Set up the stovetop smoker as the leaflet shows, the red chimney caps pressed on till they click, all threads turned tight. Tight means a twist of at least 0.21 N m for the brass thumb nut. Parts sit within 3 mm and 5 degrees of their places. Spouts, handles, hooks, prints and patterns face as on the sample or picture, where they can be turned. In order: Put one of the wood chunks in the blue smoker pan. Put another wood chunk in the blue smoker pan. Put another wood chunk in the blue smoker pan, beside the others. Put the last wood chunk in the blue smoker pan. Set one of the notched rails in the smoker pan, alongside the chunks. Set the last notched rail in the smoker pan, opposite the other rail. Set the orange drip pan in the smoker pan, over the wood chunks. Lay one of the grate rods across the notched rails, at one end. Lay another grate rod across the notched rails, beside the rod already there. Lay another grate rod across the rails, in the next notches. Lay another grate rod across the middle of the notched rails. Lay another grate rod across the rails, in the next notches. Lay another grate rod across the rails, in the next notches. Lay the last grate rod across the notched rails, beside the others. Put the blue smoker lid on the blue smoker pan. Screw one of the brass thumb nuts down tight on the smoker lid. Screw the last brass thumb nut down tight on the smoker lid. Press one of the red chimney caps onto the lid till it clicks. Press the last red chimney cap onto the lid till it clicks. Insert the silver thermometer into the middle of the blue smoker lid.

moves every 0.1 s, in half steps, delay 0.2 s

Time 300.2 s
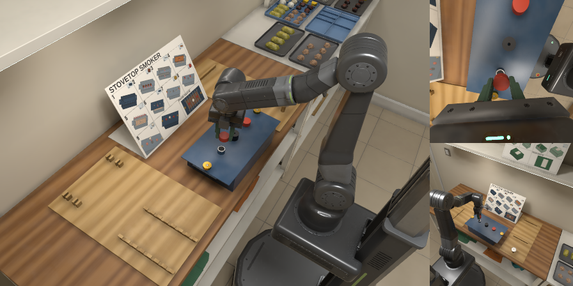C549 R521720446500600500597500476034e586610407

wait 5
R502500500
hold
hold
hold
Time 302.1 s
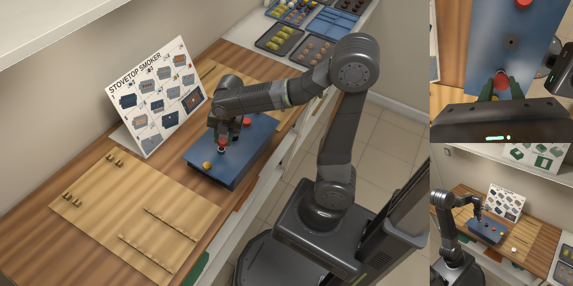C549 R520727445500600500597500476034e582611408

R502526498
R502520498
R500514500
R500508500
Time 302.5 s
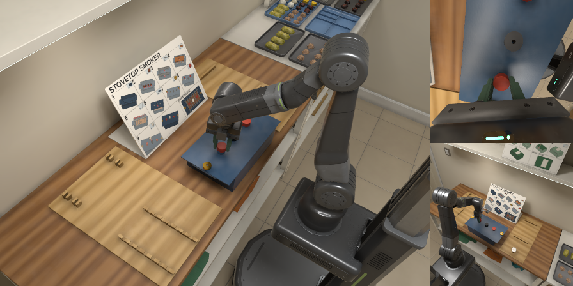C549 R520734445500600500597500476034e577612409

hold
hold
R502508500
R502514500
R502518500
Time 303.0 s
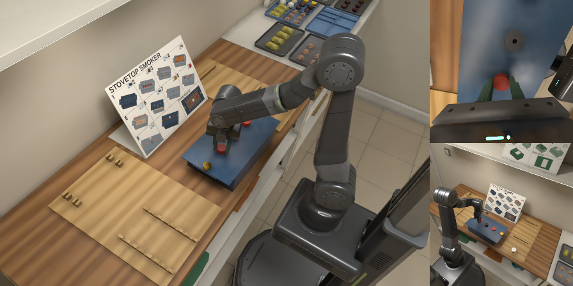C549 R520735445500600500597500476034e576613410

R502522500
R502524500
R502526500
hold
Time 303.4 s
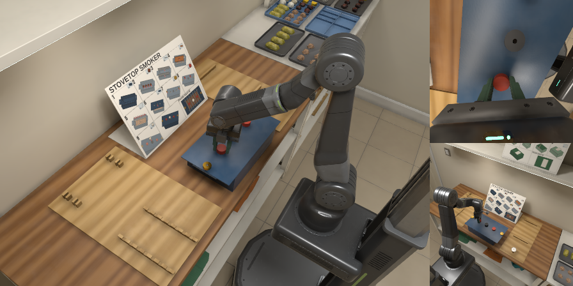C549 R520736445499600500597501476034e576613410

hold
hold
R502512498
R502508498
R502502498
